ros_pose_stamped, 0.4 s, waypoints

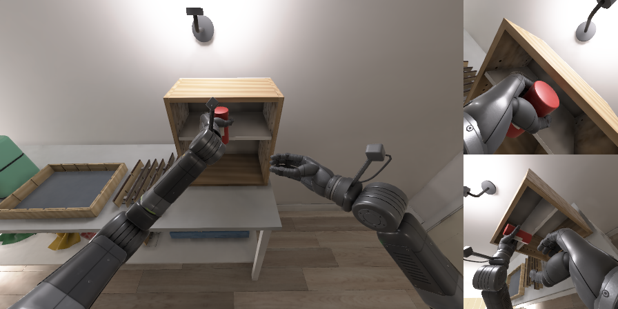R 418 -117 341, 23 97 -6, 94 -24 -25, 44, tips 15 17 124, 20 76 125, 4 76 125, -13 77 122, -27 79 110. L 641 26 363, 78 -59 -23, -60 -80 0, 28, tips 15 -18 123, 21 -63 125, 4 -60 125, -13 -68 121, -27 -75 109. Base. Head 0 38. Camera 79 -2 641, 79 0 -62, 0 -100 0
right_pose: {position: {x: 0.4183, y: -0.1172, z: 0.3409}, orientation: {x: -0.625, y: -0.376, z: -0.480, w: 0.487}}
right_gripper: {position: 0.0437}
right_thumb: {thumb_x: 0.0152, thumb_y: 0.0175, thumb_z: 0.1244}
right_index: {index_x: 0.0205, index_y: 0.0764, index_z: 0.1253}
right_middle: {middle_x: 0.0040, middle_y: 0.0760, middle_z: 0.1254}
right_ring: {ring_x: -0.0125, ring_y: 0.0770, ring_z: 0.1218}
right_little: {little_x: -0.0272, little_y: 0.0786, little_z: 0.1096}
left_pose: {position: {x: 0.6414, y: 0.0256, z: 0.3628}, orientation: {x: 0.743, y: -0.250, z: 0.589, w: 0.197}}
left_gripper: {position: 0.0281}
left_thumb: {thumb_x: 0.0153, thumb_y: -0.0180, thumb_z: 0.1235}
left_index: {index_x: 0.0209, index_y: -0.0626, index_z: 0.1251}
left_middle: {middle_x: 0.0044, middle_y: -0.0596, middle_z: 0.1249}
left_ring: {ring_x: -0.0126, ring_y: -0.0681, ring_z: 0.1213}
left_little: {little_x: -0.0270, little_y: -0.0750, little_z: 0.1091}
base: {forward: 0.0000, left: 0.0000, turn_left: 0.000}
head: {pan: 0.000, tilt: 0.664}

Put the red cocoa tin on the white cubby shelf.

right_pose: {position: {x: 0.4178, y: -0.1162, z: 0.3411}, orientation: {x: -0.625, y: -0.377, z: -0.480, w: 0.487}}
right_gripper: {position: 0.0447}
right_index: {index_x: 0.0206, index_y: 0.0769, index_z: 0.1256}
right_middle: {middle_x: 0.0040, middle_y: 0.0760, middle_z: 0.1255}
right_ring: {ring_x: -0.0125, ring_y: 0.0771, ring_z: 0.1218}
right_little: {little_x: -0.0271, little_y: 0.0788, little_z: 0.1096}
left_pose: {position: {x: 0.7290, y: 0.0259, z: 0.3625}, orientation: {x: 0.761, y: -0.261, z: 0.561, w: 0.194}}
left_gripper: {position: 0.0137}
left_thumb: {thumb_x: 0.0159, thumb_y: -0.0332, thumb_z: 0.1214}
left_index: {index_x: 0.0200, index_y: -0.0519, index_z: 0.1220}
left_middle: {middle_x: 0.0042, middle_y: -0.0558, middle_z: 0.1229}
left_ring: {ring_x: -0.0132, ring_y: -0.0662, ring_z: 0.1204}
left_little: {little_x: -0.0267, little_y: -0.0733, little_z: 0.1091}
base: {forward: 0.0002, left: 0.0006, turn_left: 0.000}
